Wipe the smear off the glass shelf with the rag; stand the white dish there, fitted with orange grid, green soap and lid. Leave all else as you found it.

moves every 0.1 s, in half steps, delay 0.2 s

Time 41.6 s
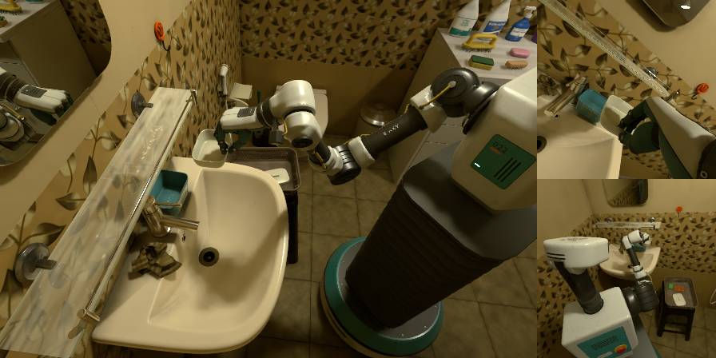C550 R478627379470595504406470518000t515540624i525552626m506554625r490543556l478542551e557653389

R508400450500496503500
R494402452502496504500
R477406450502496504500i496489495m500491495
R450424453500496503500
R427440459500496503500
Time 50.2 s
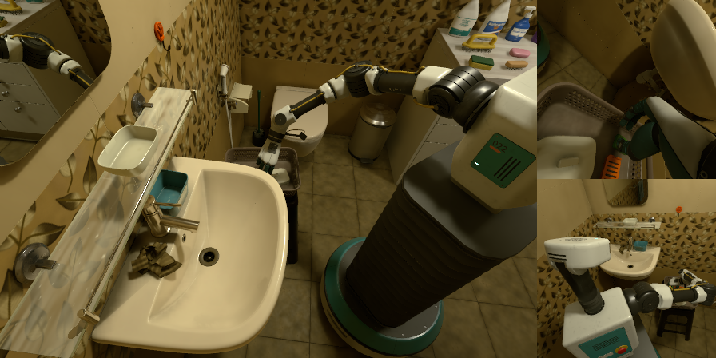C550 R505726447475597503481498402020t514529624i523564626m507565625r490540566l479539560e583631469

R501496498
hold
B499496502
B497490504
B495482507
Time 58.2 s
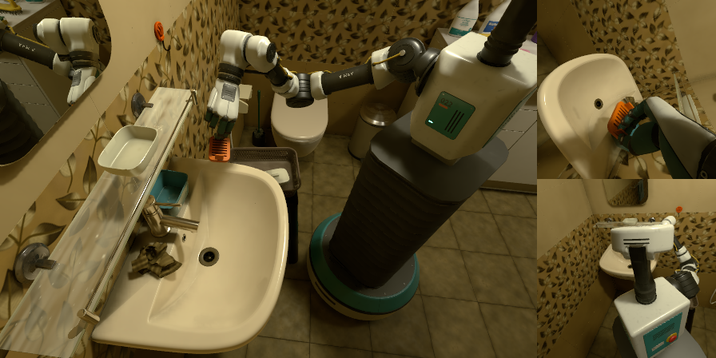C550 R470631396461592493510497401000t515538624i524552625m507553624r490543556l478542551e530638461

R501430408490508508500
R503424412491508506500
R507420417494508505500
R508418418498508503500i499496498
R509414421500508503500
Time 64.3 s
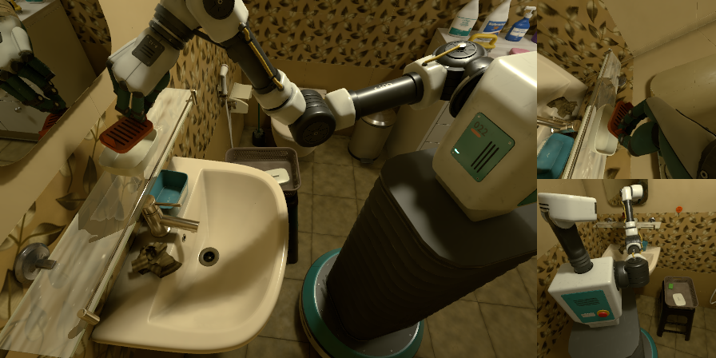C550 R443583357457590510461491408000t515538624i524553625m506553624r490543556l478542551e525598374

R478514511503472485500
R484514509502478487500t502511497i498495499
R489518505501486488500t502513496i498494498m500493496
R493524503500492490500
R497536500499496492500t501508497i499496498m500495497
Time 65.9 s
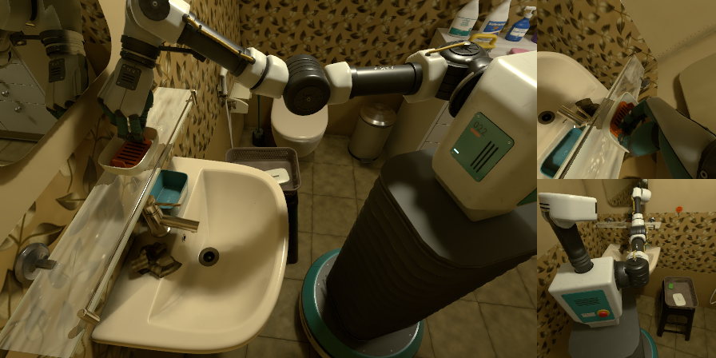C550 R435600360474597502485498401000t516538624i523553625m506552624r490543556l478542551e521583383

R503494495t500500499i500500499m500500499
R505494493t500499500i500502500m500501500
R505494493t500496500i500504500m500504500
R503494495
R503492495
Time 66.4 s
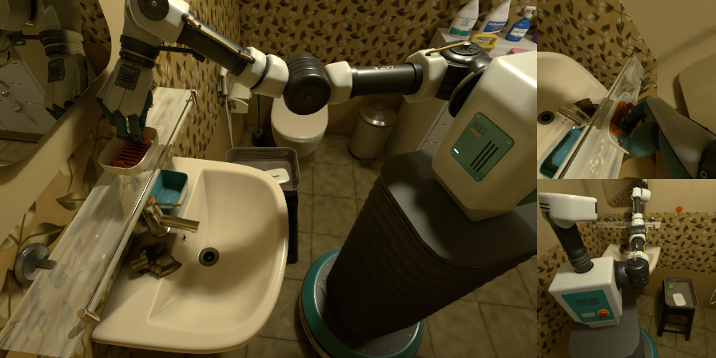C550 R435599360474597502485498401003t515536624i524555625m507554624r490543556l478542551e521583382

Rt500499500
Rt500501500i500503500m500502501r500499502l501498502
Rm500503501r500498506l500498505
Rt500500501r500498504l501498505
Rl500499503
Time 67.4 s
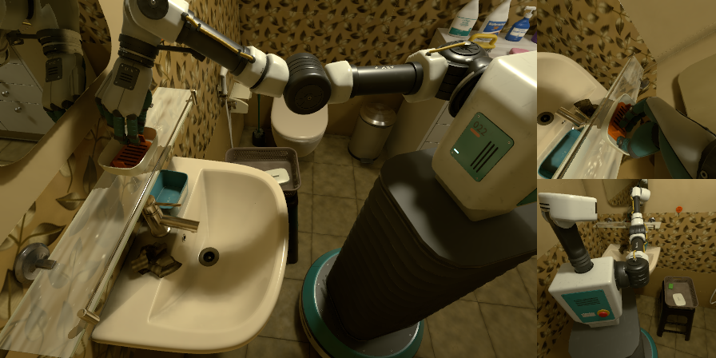C550 R435598359474596502485498401013t515532625i524561625m507561625r490541562l478539557e521582382

R549476510487500505500t500498500i500502501m500502501r500500502l500500502
R557496516484500501500i500502500l500500501
R563508517481500499500t500497500i500503500m500502500r500499501
R573516517478500497500t500498500r500499501
R581526524479500495500t500496500i500503500m500503500
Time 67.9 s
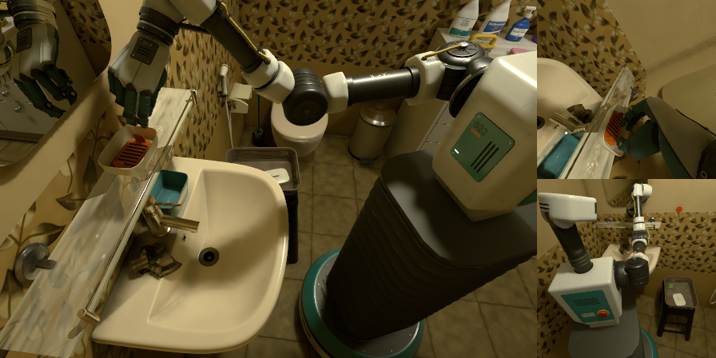C550 R444588361465594495486490402017t515530624i524563626m507563626r490541565l478539560e522594386

R584542537480498493500
R577556547484496491500t500496500i500503500m500504500
R565566553492496490500t500498500
R552572558499496487500t500497500i500503500m500503500
R540578562504496488500
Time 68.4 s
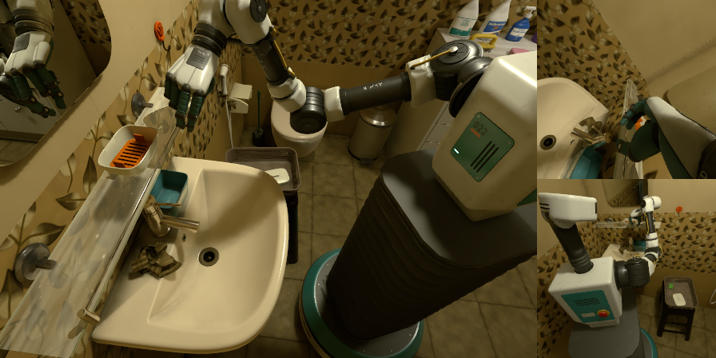C550 R464598369469593479486473405026t515526624i524567625m507567625r490540566l479539560e531618408

R529578564508496489500t500497500i500503500m500502500
R522580566512496489500
R519580567515496489500t500498500i500502500m500503500
R516580567515496489500
R514578568514496490500t500498500i500502500m500503500
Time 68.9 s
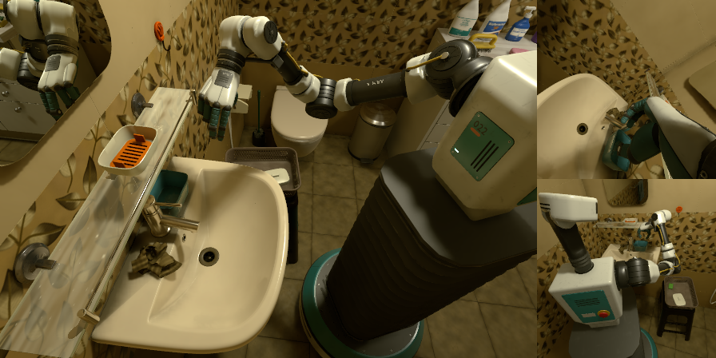C550 R474619386479596483486479403033t515523624i524571625m507571625r490540566l479539560e545625432

R512578567514496490500t500498500i500502500
R511578568512496489500t500497500i500503500m500503500
R509576572510498490500t500497500
R503574576507498490500t500495500i500504500m500504500
R500568578503500492500
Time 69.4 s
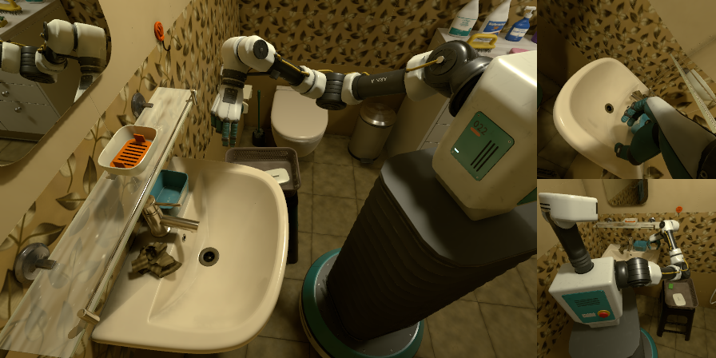C550 R477641405489599494489493401039t515520624i524574625m507575625r490540566l479539560e554626442

R500564578500502493500t500495500i500505500m500504500
R500560578500502493500
R502560574499502494500t501495500i500505500m500505500
R506558572500504497500
R510558570501504498500t500495500i500505500m499505500
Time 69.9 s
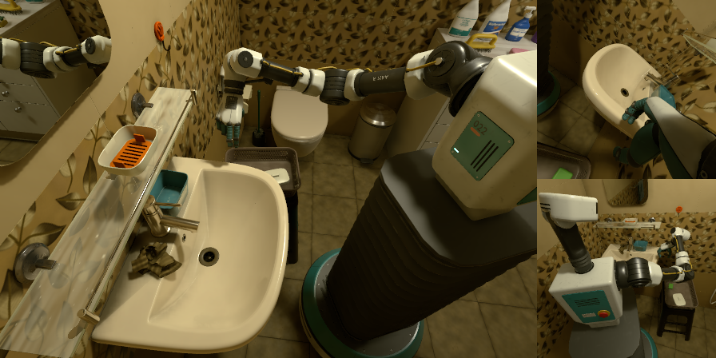C550 R477660426497600496488496401051t514514624i524580625m507580625r490540566l479539560e556624446

R512554567502502497500
R512548557501502498500t500496500i500504500m500503500
R511538544503502500500m500502500
R509524528503502500500
R505508511
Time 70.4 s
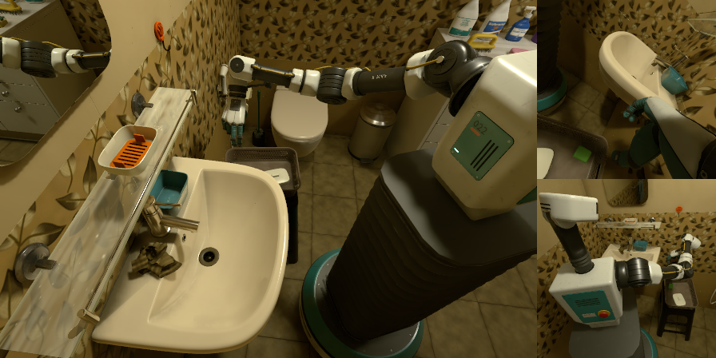C550 R479676444500600495485495401063t515508624i524586625m506586625r490540566l479539560e554623445

hold
hold
hold
R504498498
R504508498
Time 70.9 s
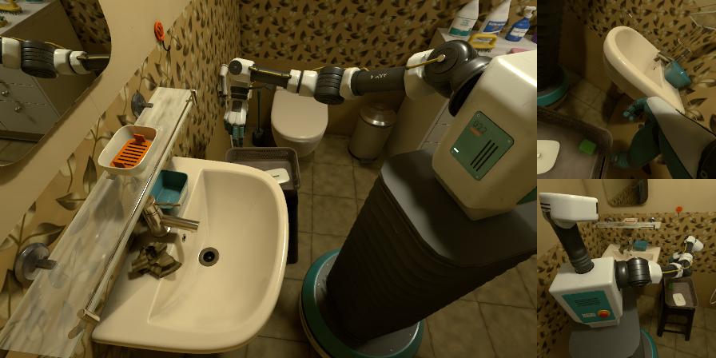C550 R479680448500600496484496401066t515506624i524587625m506587625r490540566l479539560e552622443

R504518498e498518499
R504530498e501536506
R506542499e501550506
R503546500e498548503
R504552498e496548499
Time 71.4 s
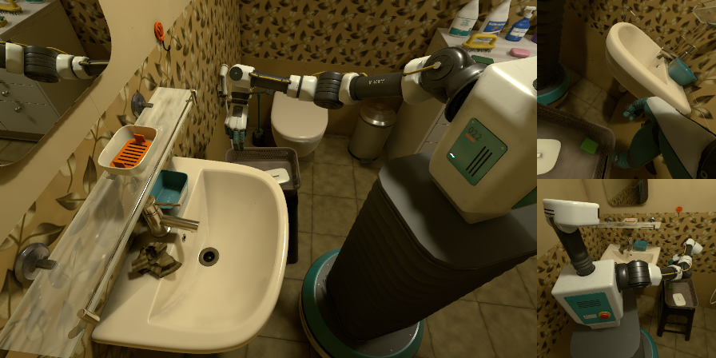C550 R480686448500600496484496401066t515506624i524587625m506587625r490540566l479539560e552626443

R502542497500500500500e498544503
R502536497e499544504
R504538498e500546507
R506540499e500546507
R503536500e501542508
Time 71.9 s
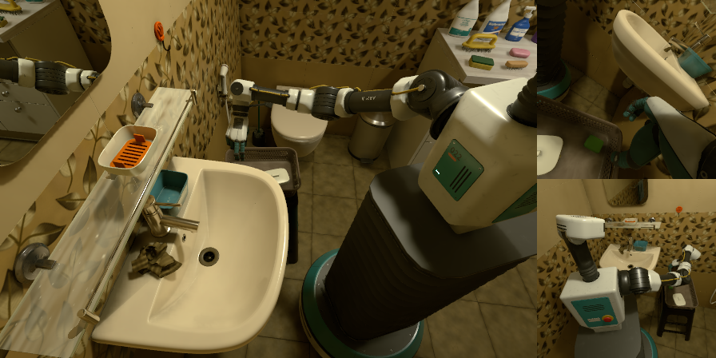C550 R480700448501600496484497401066t515506624i524587625m506587625r490540566l479539560e552639445

R503536500e500542507
R504538498e500542507
R504534498e500540507
R504534498e500540507
R503534500e500540507
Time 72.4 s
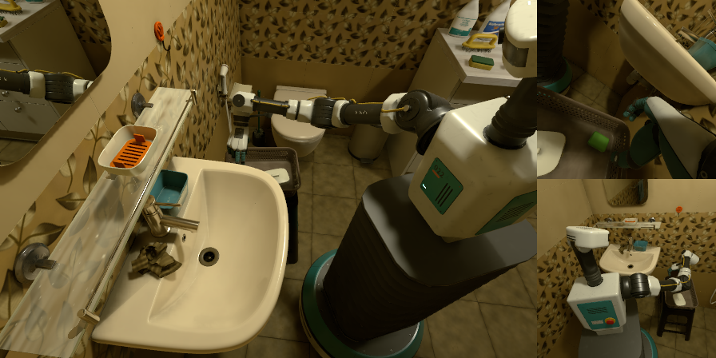C550 R480711449501600497484497401066t515506624i524587625m506587625r490540566l479539560e554651447

R503536500e500540510
R503536500e500540510
R504536498e500540510
R502532497e500538510
R502528497e501534513
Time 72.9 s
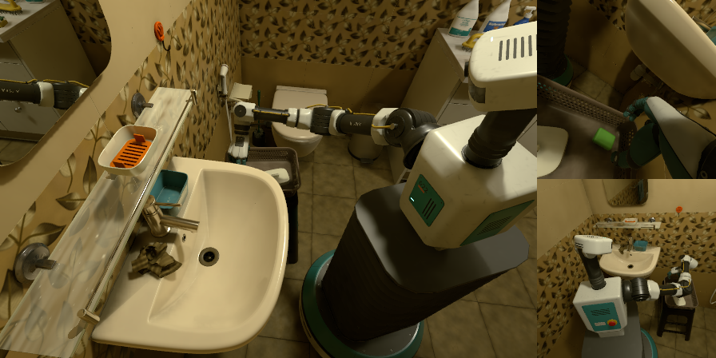C550 R480722449501600497484497401066t515506624i524587625m506587625r490540566l479539560e555662450

R504522498e503530517
R503512500e501520516
R501500498
hold
hold
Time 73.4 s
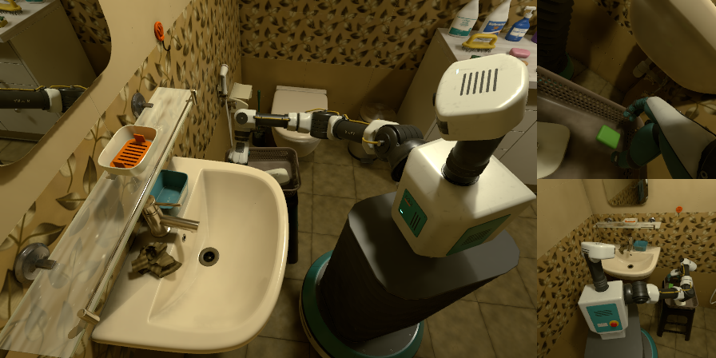C550 R480729448501600497484497401066t515506624i524587625m506587625r490540566l479539560e556669455

hold
hold
R494530498500500503500
R486560495
R490574490
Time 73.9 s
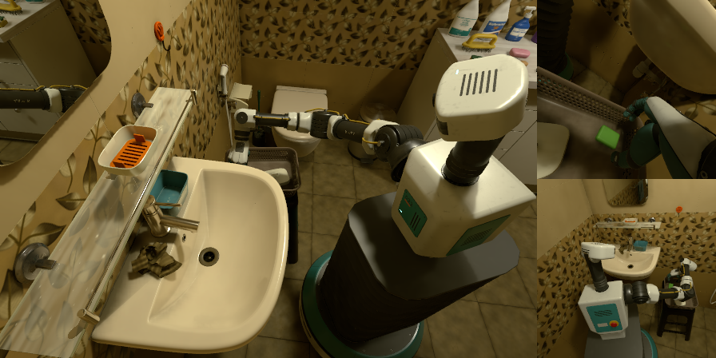C550 R479729449500600497484497401066t515506624i524587625m506587625r490540566l479539560e556669455

R495568494
R501558498502498501500
R502546497
R504532498
R504520498
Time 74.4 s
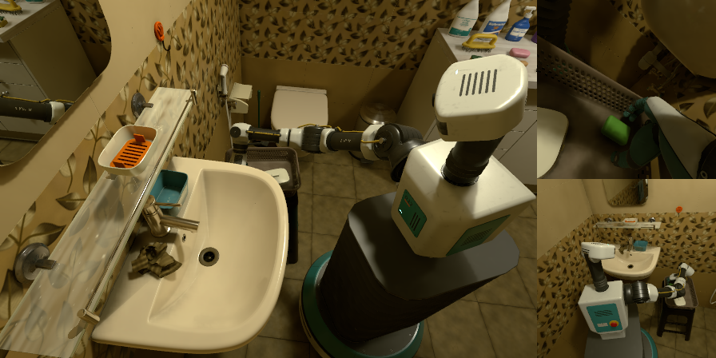C550 R477747448499600496485496401066t515506624i524587625m506587625r490540566l479539560e548678444

R503506500
hold
R504496498
Rt500506500i500494500m500494500
Rt500512500i500488500m500488500
Rt500512500i500488500m500488500
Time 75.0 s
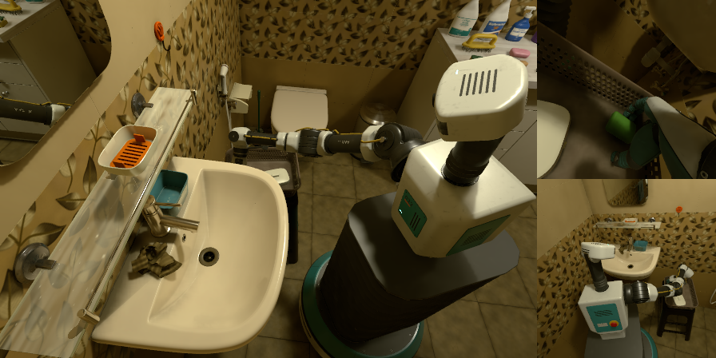C550 R477751448499600497485496401065t515506624i524587625m506587625r490540566l479539560e545679440

Rt500511500i500488500m500488500
Rt500509500i500495500m500495500
Rt500498500m500495500
Rt500503499i500498499m500498499
Rt501509498i499495499m500496498r500500497l501500498
Rt501515497i499494499m500495498
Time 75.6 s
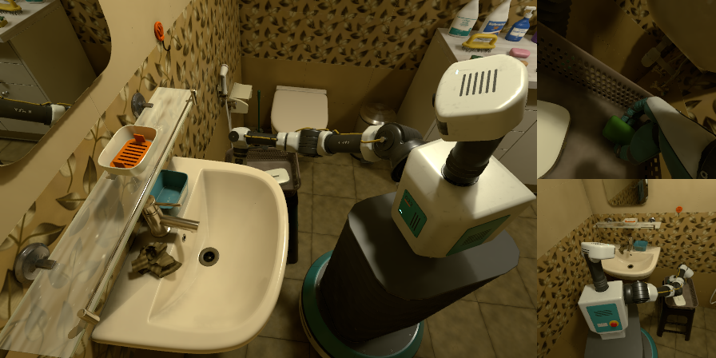C550 R477751448499600497485497401040t515518625i524573626m506572626r490540566l479539560e545679440

Rr500500497l501500497
Rt501515497i499492499m500492498r500500497l501500497
Rr500500497
Rr500500497l500500498
R504492498r500500497l500500498
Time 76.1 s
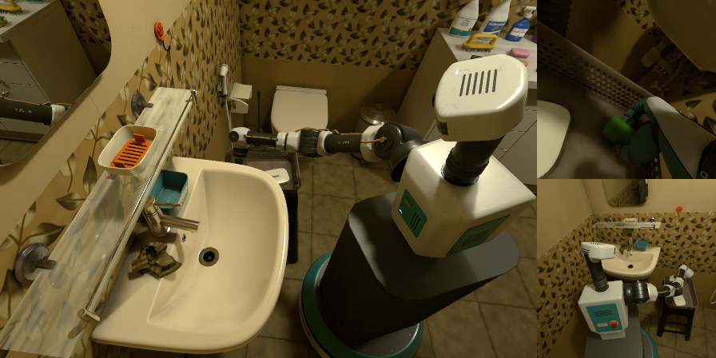C550 R477751448499600497485497401037t515520624i523572625m506572625r490540561l479539556e545679440

R503472500
R503448500r500501498l500501498
R504422498
R505406496
R500396493498504499500r499501499l500501499
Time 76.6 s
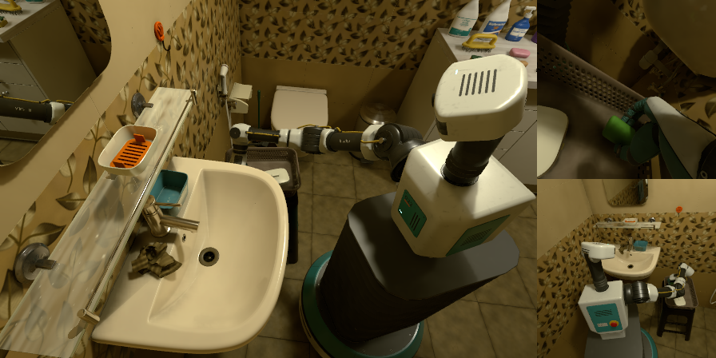C550 R477745448499600497485497401037t515520624i523572626m506572625r491540558l479540553e548678443

R496398485495506497500
R491410474495510494500
R488424468493512493500r500501499l500501499
R487438469493512493500
R491450474495510494500
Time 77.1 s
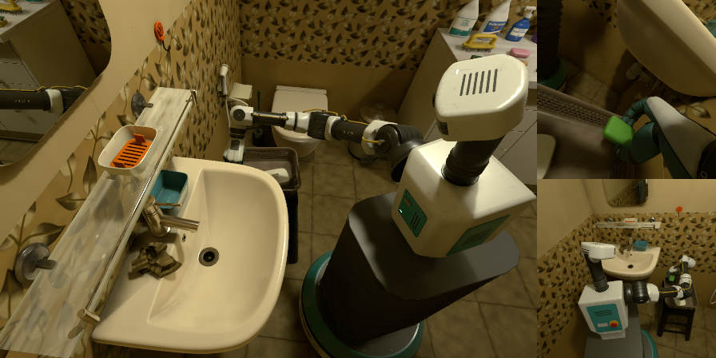C550 R475721444502600495480495402037t515520624i523572626m506572625r490541557l478541552e554669454

R496468485495506497500
hold
hold
hold
hold
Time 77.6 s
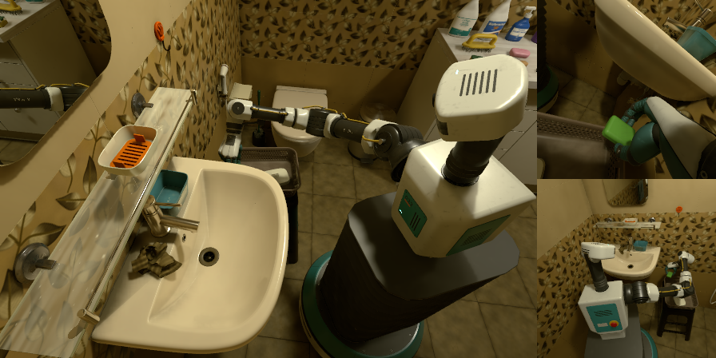C550 R473712439505599490474492404037t515520624i523572626m506572625r490542556l478542551e552666455

R502494497
R502486497e496494495
R501470498e497482491
R503454500500500503500e496468488
R504444498e498460486
R506442499e495460487
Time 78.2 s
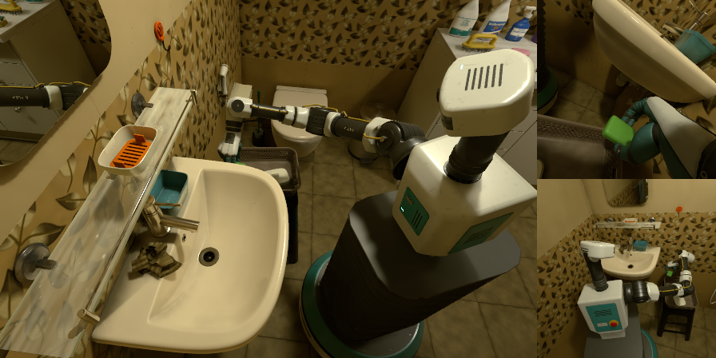C550 R473708439505599490474491404037t515520624i523572626m506572625r490542556l478542551e552665454

R504450498e491464484
R501456498e493464483
R501458498e493464483
R503458500e494464484
R504462498e493464485
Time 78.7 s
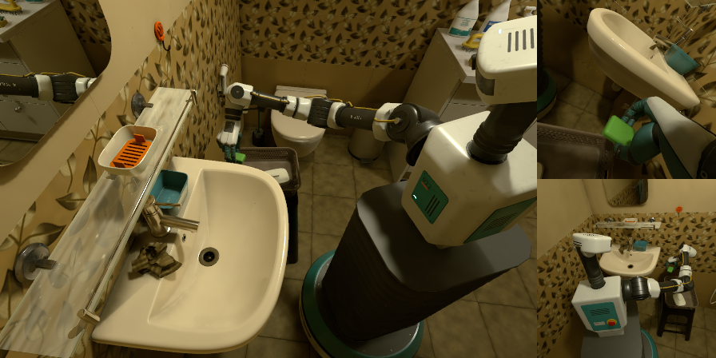C550 R473695439504599490474491404037t515520624i523572626m506572625r490542556l478542551e552654451

R504458498e493462485
R504460498t500514497i500493498r500501500e493460485
R503460500e493458483
R504468498501500498500e491460482
R504480498e491472484
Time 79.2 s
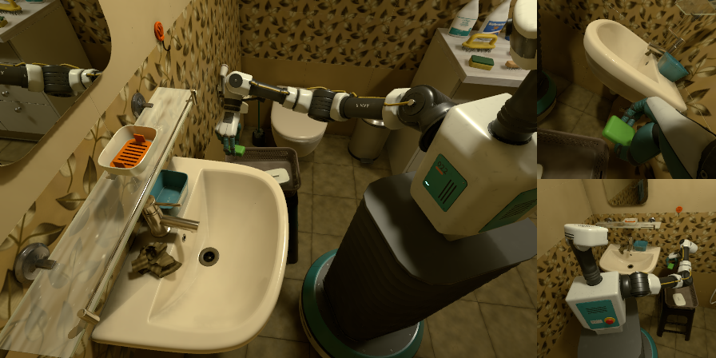C550 R473685439504599490474491404037t515519624i524572625m506571625r490542556l478542551e551644448

R504494498
hold
hold
hold
hold
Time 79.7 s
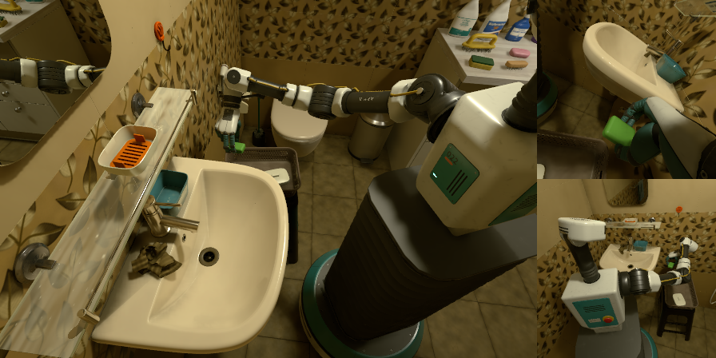C550 R473683439505599490474492404037t515519624i524572625m506571625r490543556l478542551e550638445

R496460499500510503500
R487424501498518506500
R484400506497522508500
R482394505497526508500t502515498i499493499
R479388502499528509500
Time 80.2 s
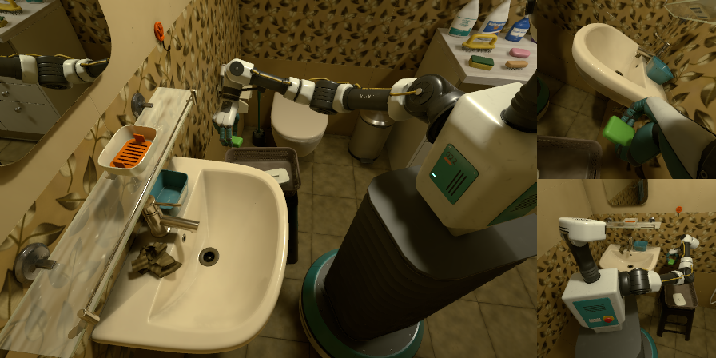C550 R471673440502599489466491406037t515519624i524572625m506571625r490543556l478542551e552636449

R478386500499528509500
R480386498497528508500
R481388499497528508500
R481388496499528509500
R480388493500528507500
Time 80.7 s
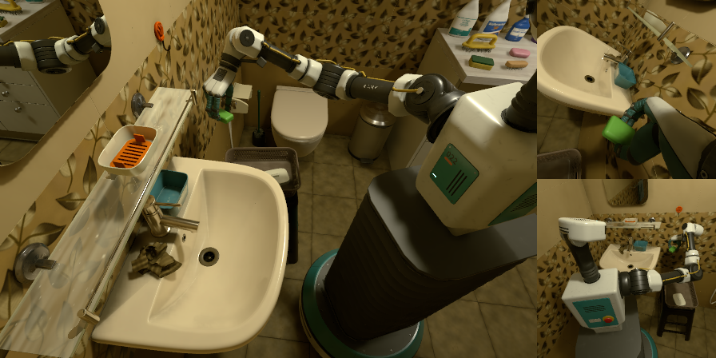C550 R464644441492599489444486418037t515519624i524572625m506571625r490543556l478542551e554626456

R482388487500528507500
R485390480500530507500
R488394468501532506500
R490396454501534506500
R488400443500534510500
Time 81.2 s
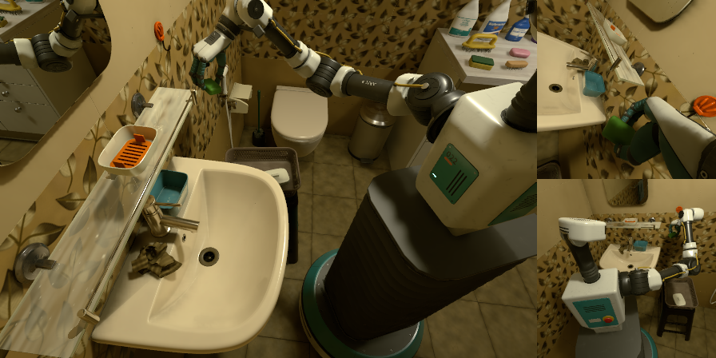C550 R458616438483598492425482436037t515519624i524572625m506571625r490543556l478542551e548621453

R489406439500534514500
R487408438499532519500
R486412436498532520500
R486426436496528519500
R485438434497528515500
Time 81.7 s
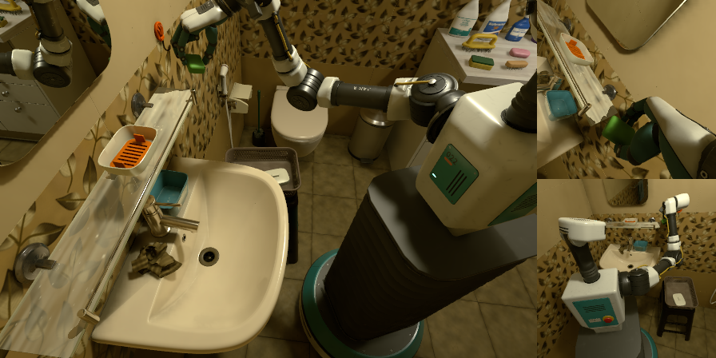C550 R454591423469595498412471461037t515519624i524572625m506571625r490543556l478542551e531620435

R488454430497526508500
R490466423495524504500
R493480415496524499500
R492488407496524495500
R493498398495524489500
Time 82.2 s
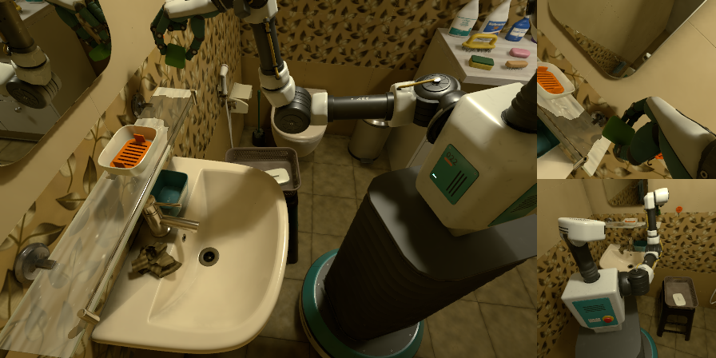C550 R450579405461592502409462485037t515519624i524572625m506571625r490543556l478542551e520616405

R494506393493524485500
R497512400494522484500
R497516410494520484500
R498516423495516487500
R499514438495512489500
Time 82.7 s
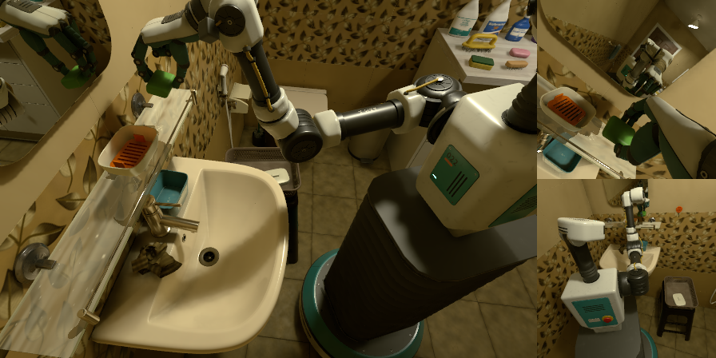C550 R448581378473596504404473507037t515519624i524572625m506571625r490543556l478542551e520610374

R501506464497506493500
hold
R503496500500500500500
hold
R501496496
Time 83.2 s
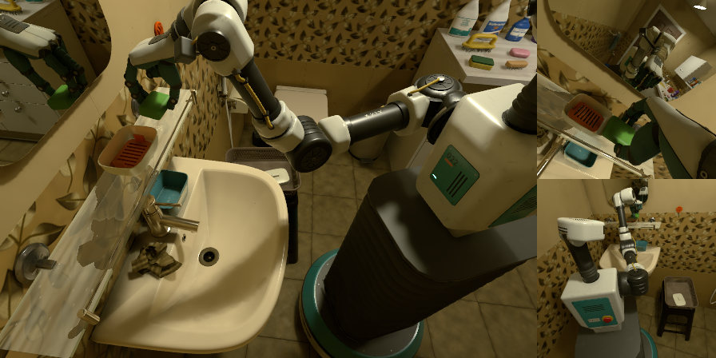C550 R448583367480598503403480515037t515519624i524572625m506571625r490543556l478542551e523607364

R485502473500498500500
R467506450500496497500
R457512439499496494500
R456516440499496494500
R465526456499496492500
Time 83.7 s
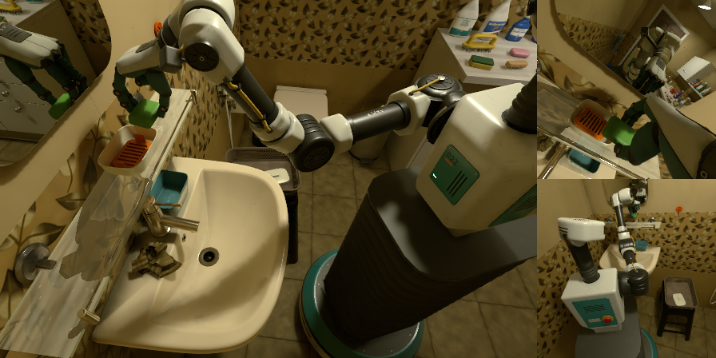C550 R442585361482598502403482513037t515519624i524572625m506571625r490543556l478542551e523605362

R474532474499498487500
R482536490499498487500
R491538496498500489500
R497530500499500492500
R501522498497500493500
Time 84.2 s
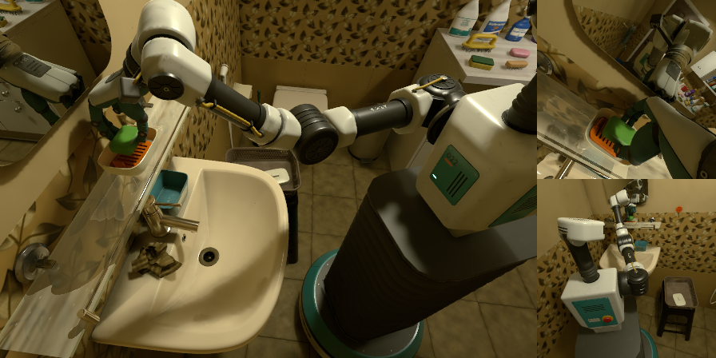C550 R434594353492600502401492511037t515519624i524572625m506571625r490543556l478542551e523597360

R501510498
hold
hold
hold
hold
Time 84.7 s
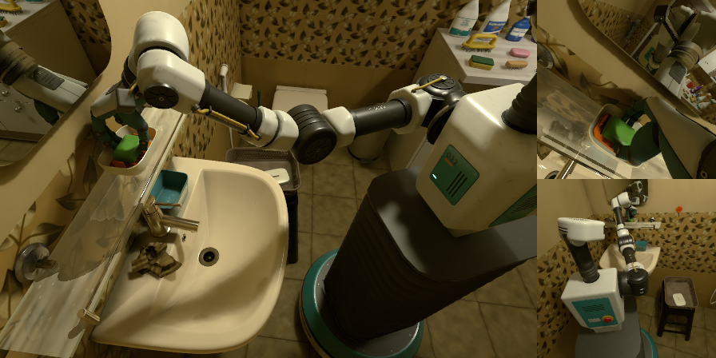C550 R434599353496600500401496511037t515519624i524572625m506571625r490543556l478542551e523598361

Rt501508499i500497499m500497499
Rt500501500i500499500m500499500
Rt500498500i500502500m500502500
Rt500497500i500503500m500503500
hold
hold
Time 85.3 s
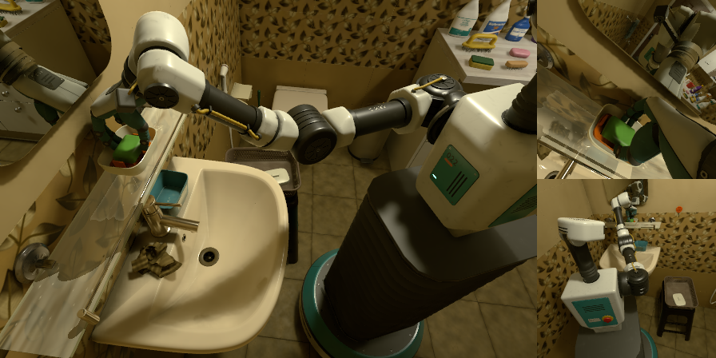C550 R434599353496600500401496511040t515518625i524573625m507573625r490543556l478542551e523598361

Rm500502500
Rt500498500
hold
Rt500497500
Rm500502501
R508484499501500506500m500503501
R514460498503500517500t500497500
R528448502504502525500t500499500m500501500
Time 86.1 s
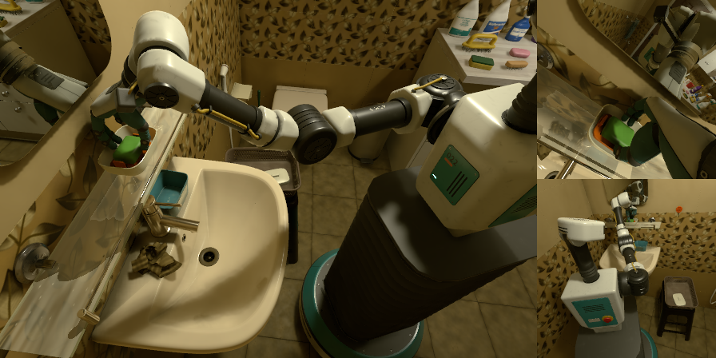C550 R434598353496600500401496511043t515517624i524575625m507574625r490543556l478542551e523598361

R549454514503506527500t500502500r500498502l500499501
R568474532504514522500t500504500i499499500m500498499r500497510l501497508
R582494550503520517500t500509499i499497500m500495499r500498508l501498507
R587506561502524514500t500503500i500499500m500498500r500500507l501499506
R590514567501524513500t500506499i500497500m500497500r500501501l500500501
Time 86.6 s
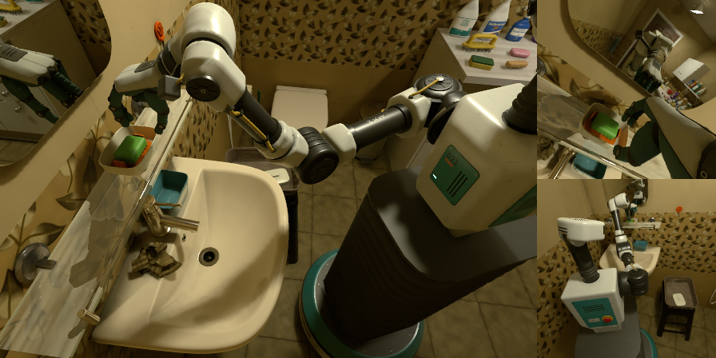C550 R444589358475597504405475517042t515517624i524575625m507575625r490540562l479539556e526610358

R590524567500526510500t500499500i500501500m500501500r500500501l500500501
R585536567500526507500m500501500l500500501
R576550565499526504500i500501500m500501500
R569562562499524502500
R558574560498524499500t500502500i500499500m500499500
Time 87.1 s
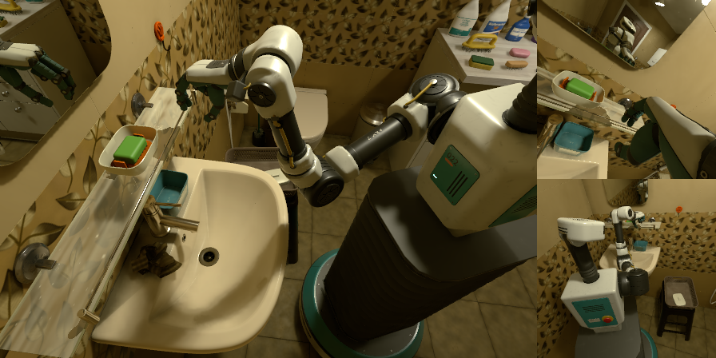C550 R467596376466594510415465538037t515521624i523574625m507573625r490540566l479539559e532629356

R550584557497522498500t500507499i500497499m500497499r500500498l500500499
R544590552497520498500t500502500i500499500m500499500r499500500l501500500
R537592548497520498500t500506500i500497500m500497500r500500499l500500499
R533592547496520495500t500499501i500501501m500500501r500500501l500500501
R533592550496518495500t500505500i500498500m500497500r500500499l500500499
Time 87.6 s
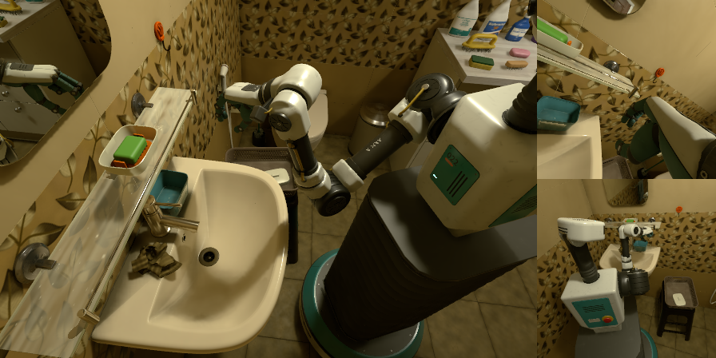C550 R480618392469594514424466555032t515524624i523572625m507572625r490540565l479539559e543650363

R536588554495518497500t500497500i500499500m500501500r500500501l500500501
R539588556495520497500i500499500
R542582559497520498500m500501500
R544580562497520498500
R543576564497520498500t500503500i500499500m500499500l501500500
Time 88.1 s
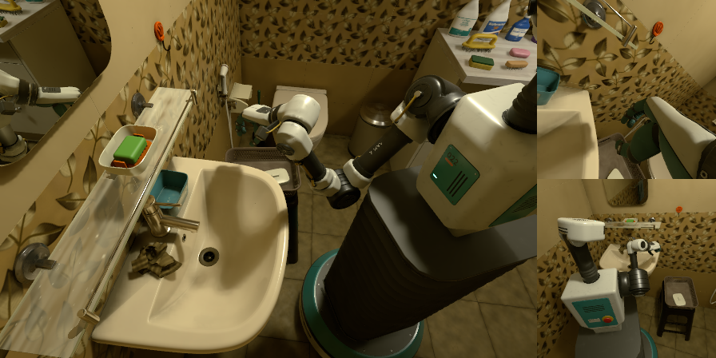C550 R489643407474596515434472570032t515524624i523571625m507571625r490540566l478539560e559669381

R542576566497520498500t500508499i500497499m500497499r500500498l501500498
R540578565497520498500t500502500i500499500m500499500r500501500l500500499
R536582564497518498500t500505499i500497499m500497499r500500499l500500499
R533586562496516495500t500497501i500500501m500500501r500500501l500500501
R529588559496516495500
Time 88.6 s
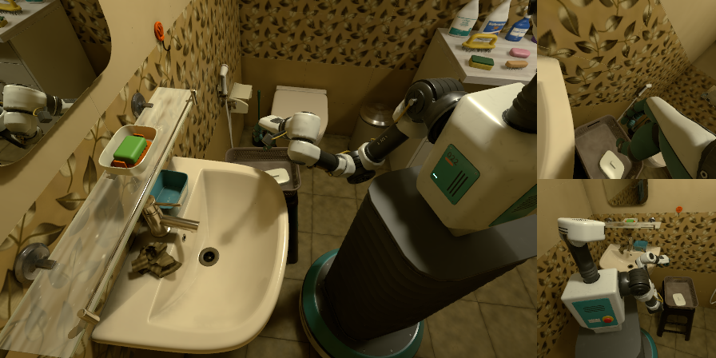C550 R500665425479596516447475581026t515528624i523569625m507569625r490540565l479539559e580677410

R526588557496516495500t500499500i500501500
R524590556495514494500t500499500m500499500
R523592555495514494500i500499500
R522594556496514492500
R521592554496514492500t500502500i500501500m500499500
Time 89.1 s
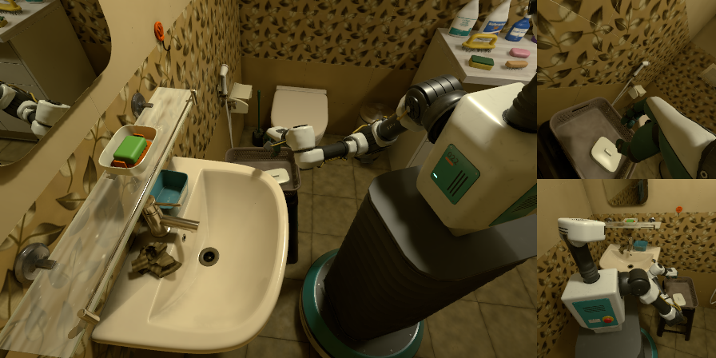C550 R508690441486598514458481589027t515527624i523569625m507569625r490540566l479539560e598669436

R519592553495514494500t499500500i500499500
R518590551495512494500t500503500i500498500m500498500
R516586550496512495500t500499500i500498500m500499500
R516574543496510495500
R515564535496508495500t500499500
